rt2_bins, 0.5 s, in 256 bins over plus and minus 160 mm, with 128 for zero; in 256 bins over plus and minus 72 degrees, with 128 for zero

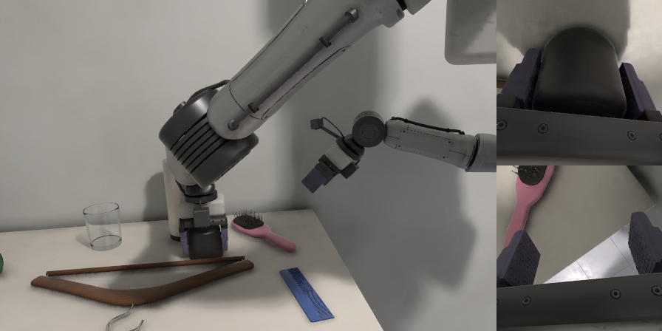R 458 -158 112, 64 27 -72, 27 -96 -12, 94. L 567 121 26, 0 0 -100, -70 -71 0, 72. Camera -80 694 408, 64 -73 -24, -76 -65 -6

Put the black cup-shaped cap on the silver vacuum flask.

0 128 128 128 128 128 128 0 128 128 153 128 128 130 95
